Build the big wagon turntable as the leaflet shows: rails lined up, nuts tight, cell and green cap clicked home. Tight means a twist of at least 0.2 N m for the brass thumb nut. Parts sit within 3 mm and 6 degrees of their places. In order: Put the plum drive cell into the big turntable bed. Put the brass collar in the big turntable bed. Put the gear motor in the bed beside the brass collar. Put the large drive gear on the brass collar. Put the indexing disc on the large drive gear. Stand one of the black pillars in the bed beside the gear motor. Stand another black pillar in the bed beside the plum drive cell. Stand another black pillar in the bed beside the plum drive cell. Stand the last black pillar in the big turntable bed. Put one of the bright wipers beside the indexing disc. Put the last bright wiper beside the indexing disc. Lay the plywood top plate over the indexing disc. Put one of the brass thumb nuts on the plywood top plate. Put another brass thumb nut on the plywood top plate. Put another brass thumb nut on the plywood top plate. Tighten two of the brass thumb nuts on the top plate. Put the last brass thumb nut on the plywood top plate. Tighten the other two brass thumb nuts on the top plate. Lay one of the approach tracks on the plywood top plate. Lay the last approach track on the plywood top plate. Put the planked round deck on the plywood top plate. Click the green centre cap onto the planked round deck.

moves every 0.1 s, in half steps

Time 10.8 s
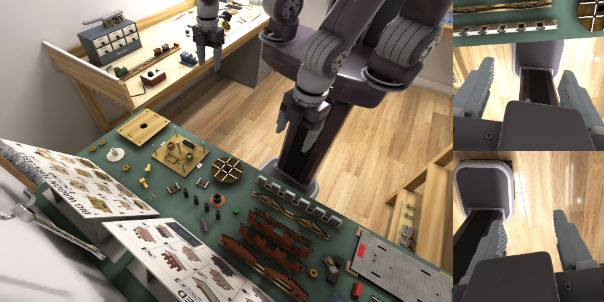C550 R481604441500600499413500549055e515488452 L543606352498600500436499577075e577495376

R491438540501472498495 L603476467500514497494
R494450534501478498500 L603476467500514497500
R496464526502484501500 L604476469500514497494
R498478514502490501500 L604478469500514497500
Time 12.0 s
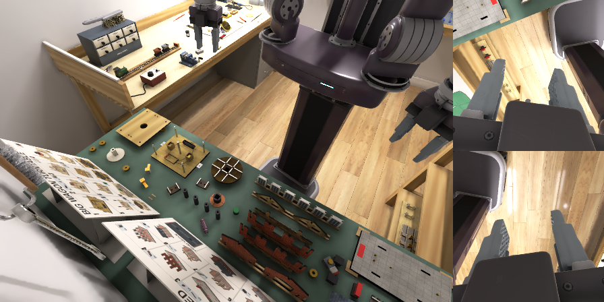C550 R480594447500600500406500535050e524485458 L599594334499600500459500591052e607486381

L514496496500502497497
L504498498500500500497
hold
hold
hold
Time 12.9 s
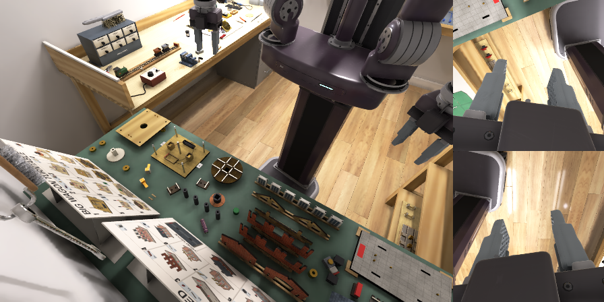C550 R480597447500600500406500535050e524486458 L600597334499600500460500591049e607488380

R502538501e500538500 L500538503e499538502
R502546501e494542498 L500546500e498542496
R502548501e491542498 L500548500e498542493
R500542500e496540499 L502544501e498540496
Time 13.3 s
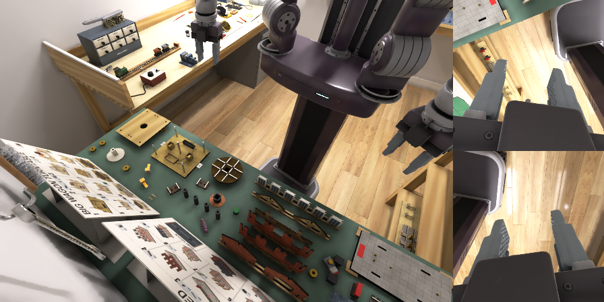C550 R480607447500600500406500535050e523495457 L600607334499600500460500591049e607496379

R500540500e498540499 L502540501e498540499
R502536501e503538500 L502534501e500538503
R502538501e500540500 L502538501e500540500
R500536500e500540500 L500538500e500540500
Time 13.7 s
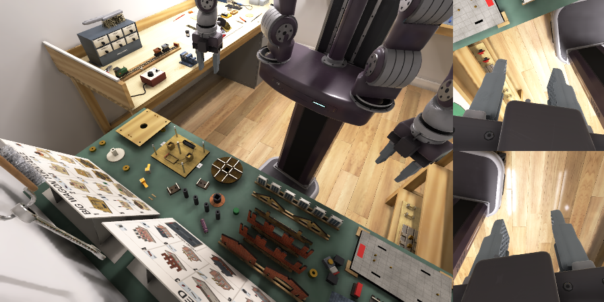C550 R480615447500600500406500535050e523503457 L600615334499600500460500591049e607505379

R500536500e502540501 L500536500e499538502
R502538501e500540500 L500538500e500540500
R502538501e500540500 L502538501e500540500
R500538500e498540499 L502538501e500538500
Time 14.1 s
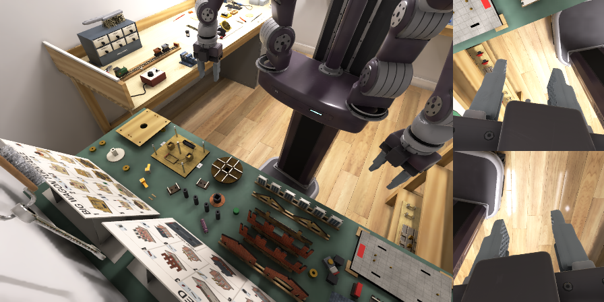C550 R480624447500600500406500535050e523512457 L600623334499600500460500591049e607513379

R500536500e500540500 L502536501e499538502
R502538501e500540500 L500538500e500540500
R502538501e500540500 L500538500e499540502
R500538500e500540500 L500538500e500540500
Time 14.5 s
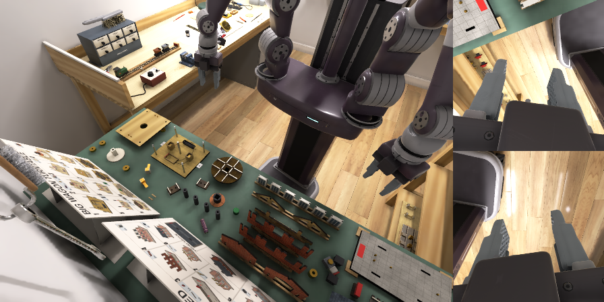C550 R480632447500600500406500535050e523520457 L600632334499600500460500591049e607522379

R500536500e500540500 L502536501e499538502
R502536501e500540500 L502538501e499538502
R502538501e500540500 L502538501e500538500
R500532500e504538501 L500532500e500536506
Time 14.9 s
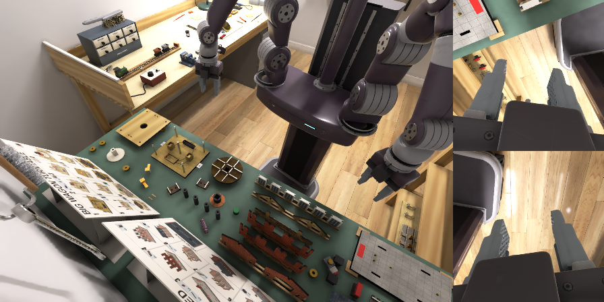C550 R480640447500600500406500535050e523528457 L600640334499600500460500591049e607530379

R500522500e509534502 L500522500e501532511
R502510501e507520501 Le501520508
L502502501
hold
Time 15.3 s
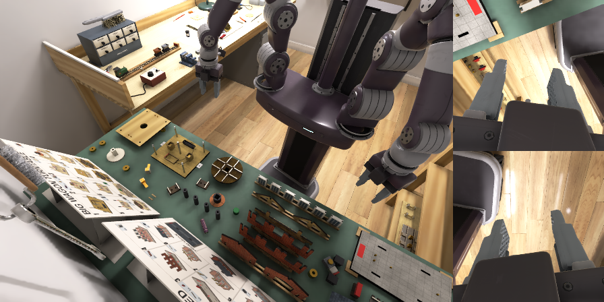C550 R480642447500600500406500535050e525533458 L600642334499600500460500591049e607534381

hold
L500500500
hold
B502496502
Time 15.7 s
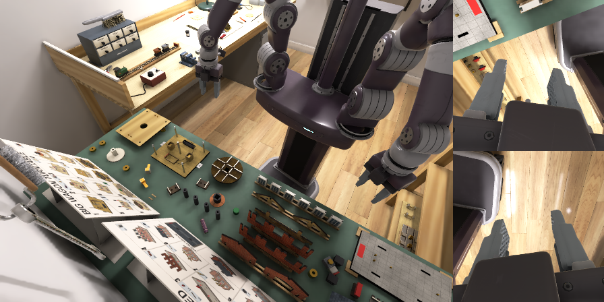C550 R480642447500600500406500535050e525533458 L600642334499600500460500591049e607534381

B507487506
B513475511
L492498503500500497500 B518464515
B524454519
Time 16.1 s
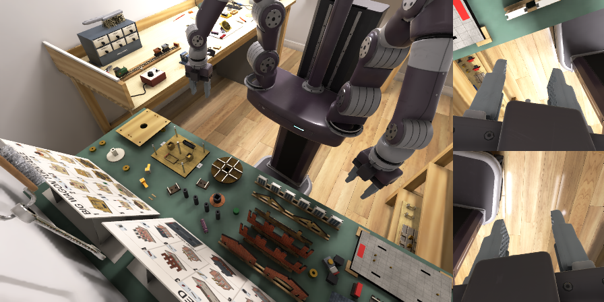C550 R467642447499600500405500532050e513533459 L591642338500600500456500590049e598534384

B527448522
B529445524
B529445524
B528447523
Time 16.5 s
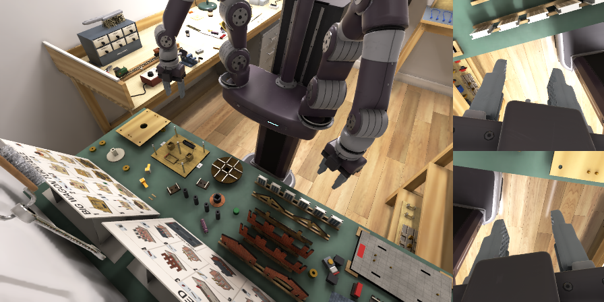C550 R441642445500600500403500525050e488533461 L572642346500600500450500587049e577534392

B525452521
B521460517
B515470513
B509481508
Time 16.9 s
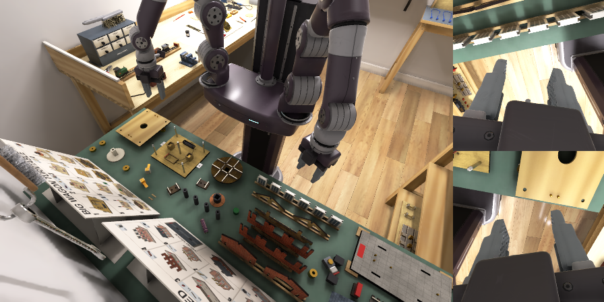C550 R423643443500600500402500520050e468533461 L559642350501600500446500584049e561534397

hold
hold
hold
hold
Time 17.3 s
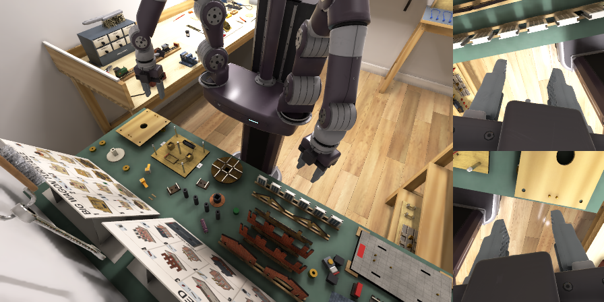C550 R424642443500600500402500520050e466533461 L560642350500600500446500584049e559534397

hold
R487506490500504500500 L481504495500492500500
R477514475500508500497 L464510488500482500497
R464522460500512500500 L446516483500472500500
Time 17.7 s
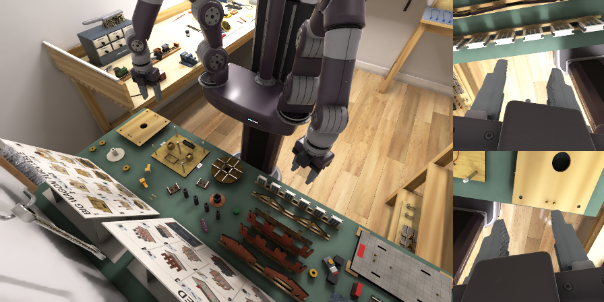C550 R420644440500600500403500524047e462534459 L554644348501600500438500579046e558535395

R453526451500516500500 L429520478500464500500
R444532443498518501497 L416522474500458500500
R438536435498520501494 L406524472498454501497
R436538433497522500500 L403526469498452501500
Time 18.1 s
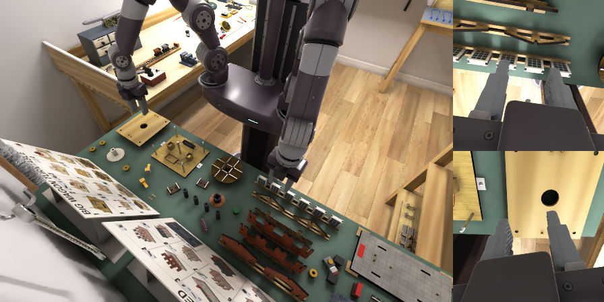C550 R408652427501600501407500537041e449540450 L536649342501600500417501556043e551538386

R436536433497522500500 L403526469500452503497
R435536432498522501500 L402526470500452503500
R436536433498522501495 L405526470498452501500
R438536435497522503500 L405526470498452501500
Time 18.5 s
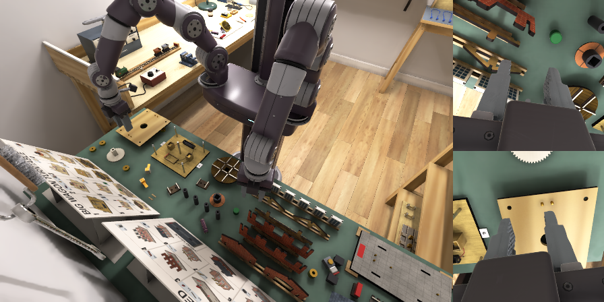C550 R394660412501600501415501552036e436551439 L515655335502600501403502523040e539545377

R439536436497522503500 L405526470497452503496
R447534443498518501500 L405526470498452504500
R456532454498516501500 L405526470500452503500
R469526469497512503500 L406530472498454501500
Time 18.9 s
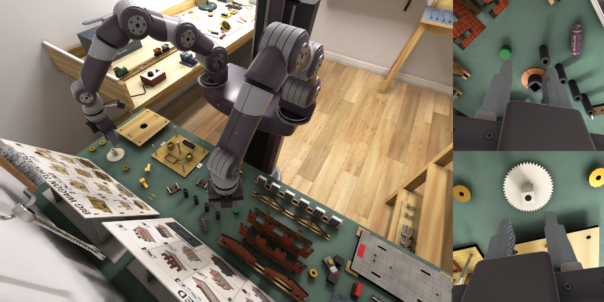C550 R383667401501600501422501563036e427564431 L494661329501600501401501488036e526555370

R480522480497506503497 L409534472497456503496
R492512491500502503500 L425540476497462503500
L446546483500470503500
L468544490500482503500
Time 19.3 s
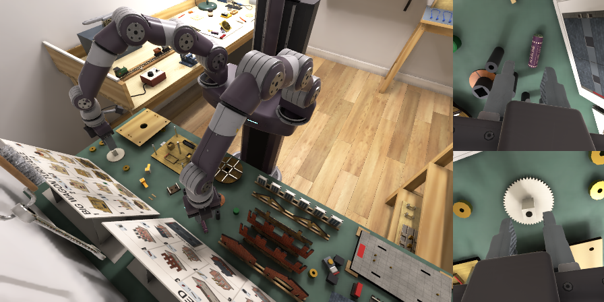C550 R381670399500600500423500564033e425568429 L480670324501600501407501463032e516567364

L485536494
L496520498498498501500
L500506500498498501500
hold
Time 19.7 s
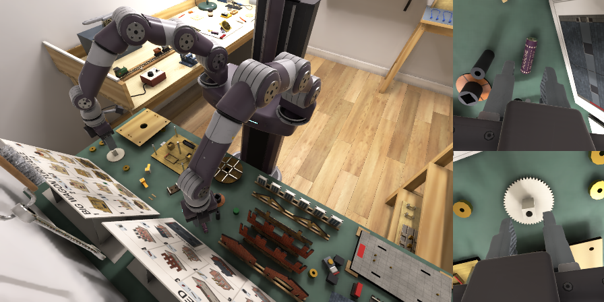C550 R381670399500600500423500564033e425568429 L478674324501600500408501461032e513572363

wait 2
L503498500
R503496500 L506496500
hold
R503496500
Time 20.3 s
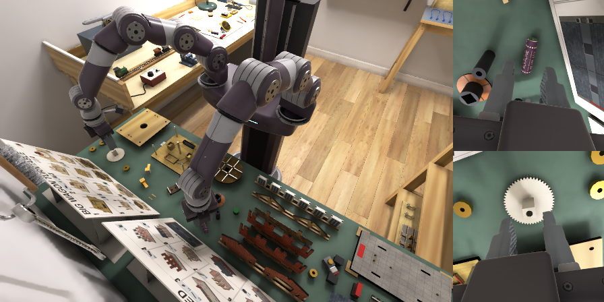C550 R381670399500600500423500564033e425568429 L479673324500600500408500461032e514571363

hold
hold
L503512497
L503526495
L503536495
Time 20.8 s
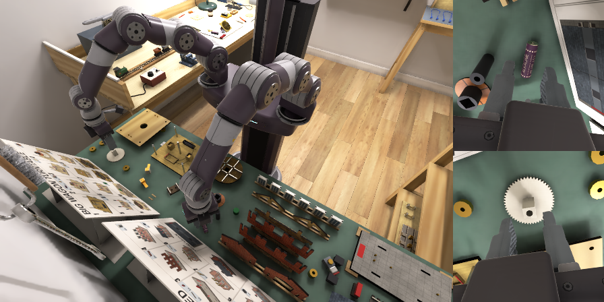C550 R381670399500600500423500564033e425568429 L479676323500600500408501461032e513573362

L505542496
L504536499
L503526500
L501514502
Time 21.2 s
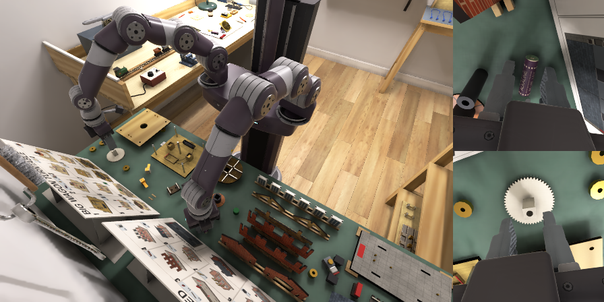C550 R381670399500600500423500564033e425568429 L479684322501600501408501461032e512579360

hold
hold
L501498502498500501474
hold
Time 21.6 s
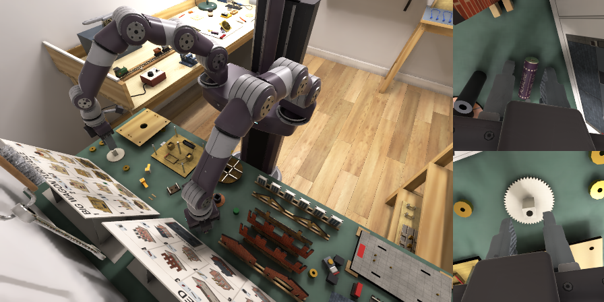C550 R381670399500600500423500564033e425568429 L479685322500600500408500461032e512579360

hold
hold
hold
hold
L503478500
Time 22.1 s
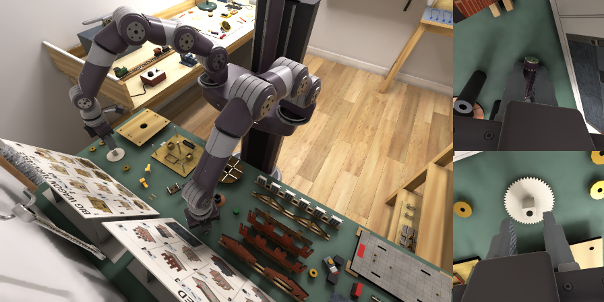C550 R381670399500600500423500564033e425568429 L479684323500600500408500461013e512579360

L501454502501502502500
L499432514501510502500
L494420531502522499500
L488428557502546499500
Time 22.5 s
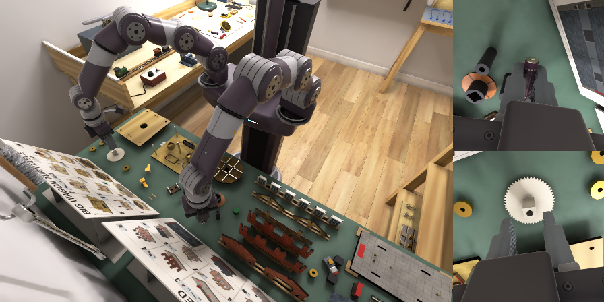C550 R381670399500600500423500564033e425568429 L478670327499600500404499473013e514569365

L483444582502568499500
L478468602502582499500
L476486609502588499500
L476496611502590499500
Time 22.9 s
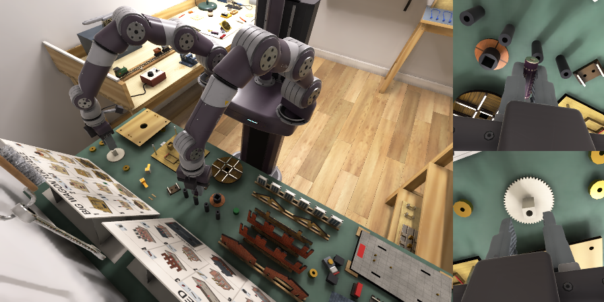C550 R381670399500600500423500564033e425568429 L473664348500600499405500532013e513560377

L477498613503592500500
L477500613503592500500
L476500611503590500500
L476500611503590500500
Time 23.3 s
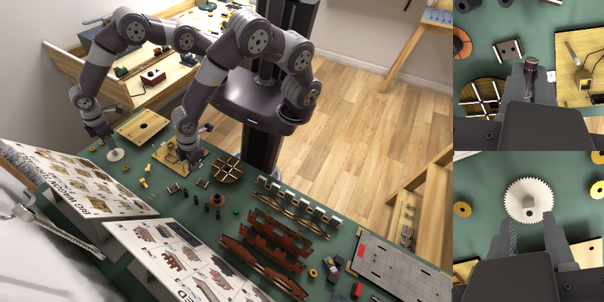C550 R381670399500600500423500564033e425568429 L467664372500600499446501584013e510556390

L478498610503590500500
L476500611503592500500
L476502611503590500500
L476506611503590500500
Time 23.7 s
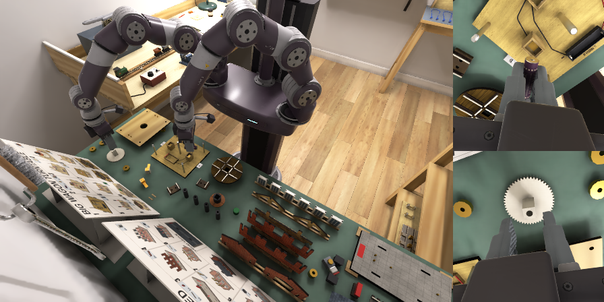C550 R381670399500600500423500564033e425568429 L461665395501600500510500600013e506555402

L479516606501586502500
L484534587501572502500
L487550566501554502500
L492550538503530500500
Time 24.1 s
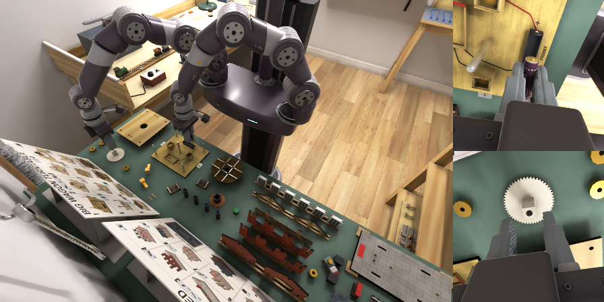C550 R381670399500600500423500564033e425568429 L457673412500600500554500584013e501560412

L499540517501514502500
L502522506
L504508502
L503500500500500500500
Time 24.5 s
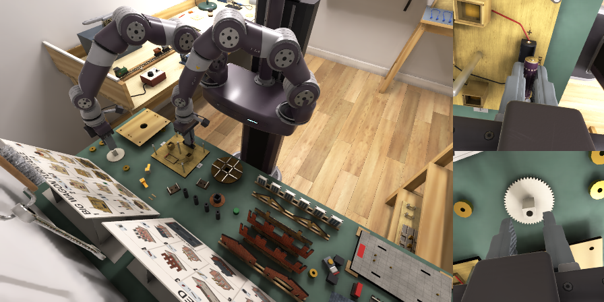C550 R381670399500600500423500564033e425568429 L457677413500600500557500582013e498564413

hold
hold
L497502500
L493508498
L495510497
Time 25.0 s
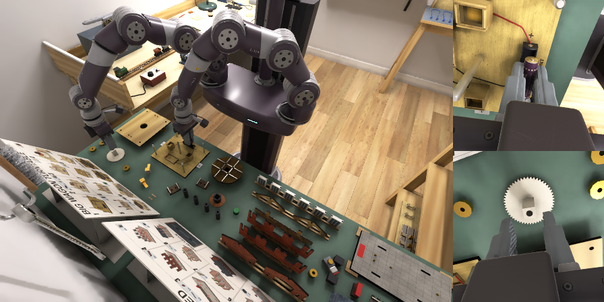C550 R381670399500600500423500564033e425568429 L456678412500600500557500582013e497565413

L500508500
L503504500
L503504500
L503506500
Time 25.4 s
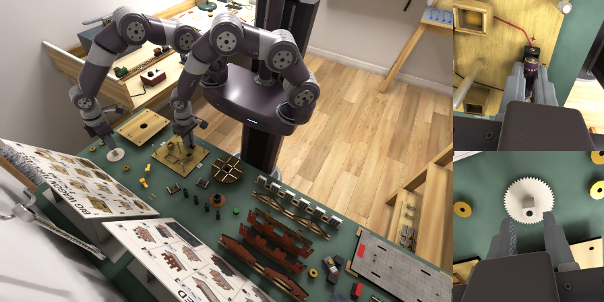C550 R381670399500600500423500564033e425568429 L455680412500600500557500582013e496566413

L501506502
hold
hold
L503500500500500500510
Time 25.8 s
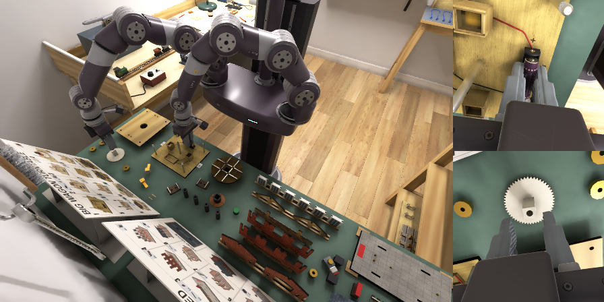C550 R381670399500600500423500564033e425568429 L455680412500600500557500582016e496567413

L503496500500500500508
L503484500
L503472500
L503478500
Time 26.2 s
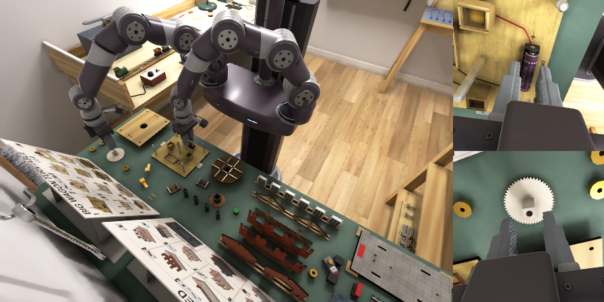C550 R381670399500600500423500564033e425568429 L455677412500600500557500582021e498565413

hold
hold
L502500499500500500479
hold
hold
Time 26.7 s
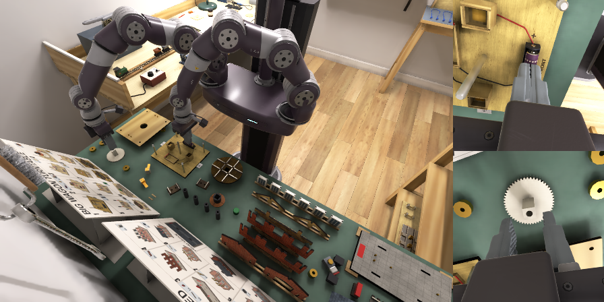C550 R381670399500600500423500564033e425568429 L455677412500600500557500582000e498564413

hold
hold
L503502500
L503506500
L503508500
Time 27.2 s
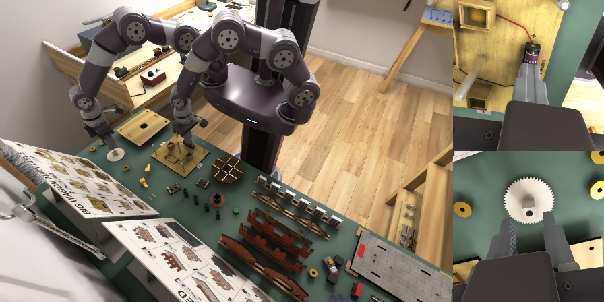C550 R381670399500600500423500564033e425568429 L455677412500600500557500582000e497565413

L503506500
L503508500
L503510500
L501510502
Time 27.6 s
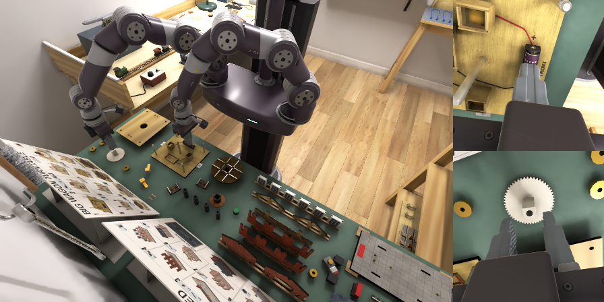C550 R381670399500600500423500564033e425568429 L455679412500600500557500582000e497566413

L503508500
hold
hold
L503502500
L503498500
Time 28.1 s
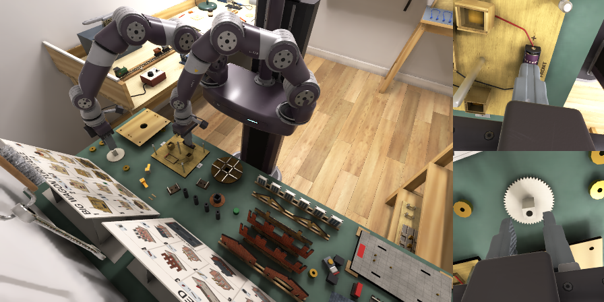C550 R381670399500600500423500564033e425568429 L455679412500600500557500582000e497566413

hold
L501494502
L501478502
L501456502
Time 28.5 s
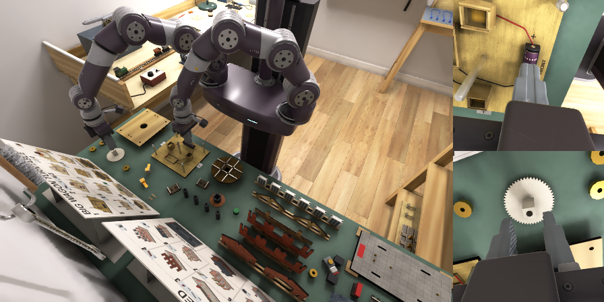C550 R381670399500600500423500564033e425568429 L455676412500600500557500582000e498565413

L503434500
L505418496500498500500
L519416479500484500500
L538428458500468500510
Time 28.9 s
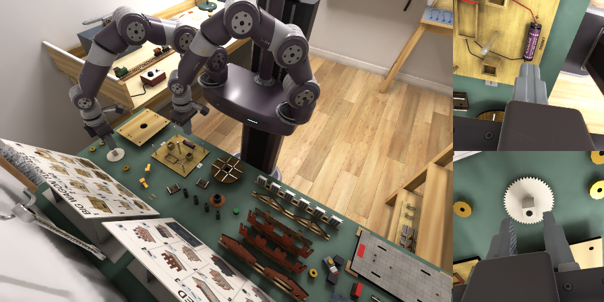C550 R381670399500600500423500564033e425568429 L458660409499600500550500587000e506554412

L554456437500454497507
L567484421500444497500
L574498414499438498505
L574500414499438498507
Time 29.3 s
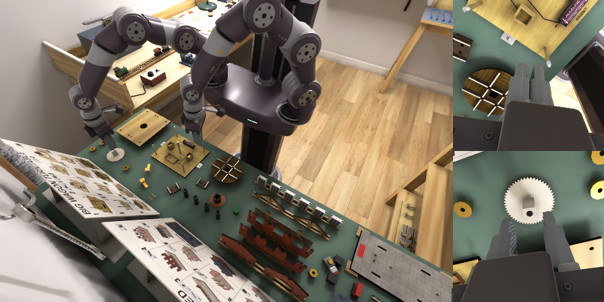C550 R381670399500600500423500564033e425568429 L472656393500600501511500599011e516547405

L576498413499438498500
L576498413499438498500
L574498414499436498500
L574500414499438498505
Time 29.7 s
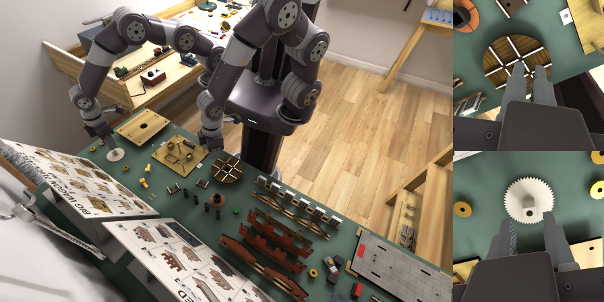C550 R381670399500600500423500564033e425568429 L487656374499600501466499594016e524545396

L574500414497438497500
L573498413497436497503
L574500414499438498500
L574500414499438498503
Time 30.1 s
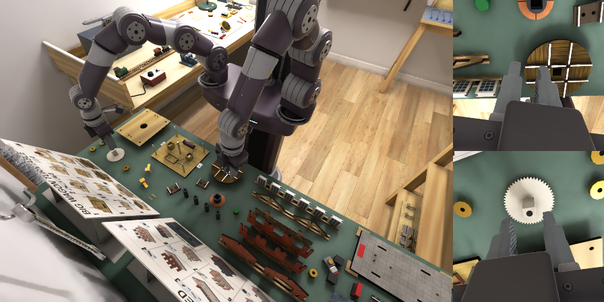C550 R381670399500600500423500564033e425568429 L503656356499600501427498569022e532544387

L576500413497436497500
L573500413497438497503
L573500413497438497500
L576500413497436500503
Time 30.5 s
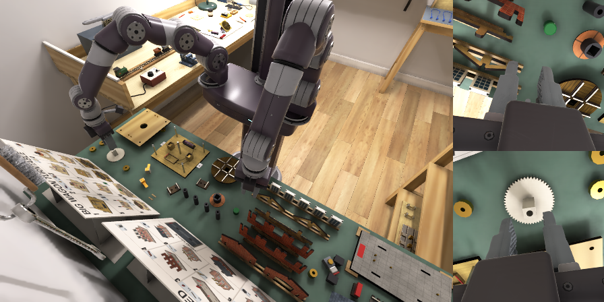C550 R381670399500600500423500564033e425568429 L518656338500600501404499530028e538546378

L576500413497436500500
L576498413497438497503
L573500413497438497500
L573500413499438498503
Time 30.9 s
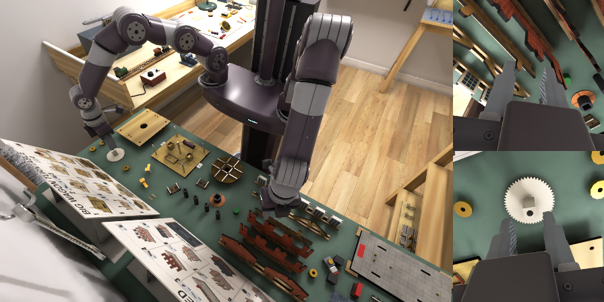C550 R381670399500600500423500564033e425568429 L533656319499600501401499484034e546549368

L574500414499438498500
L574500414497438497503
L573500413497436497500
L573502413499436498503
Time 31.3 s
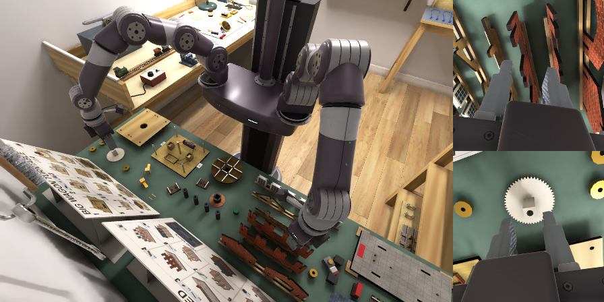C550 R381670399500600500423500564033e425568429 L549656301500600501419500441040e553556358

R501498502 L571510417499440498500
L566524423499446498500
L546548449497464500500
L522568476496482498500
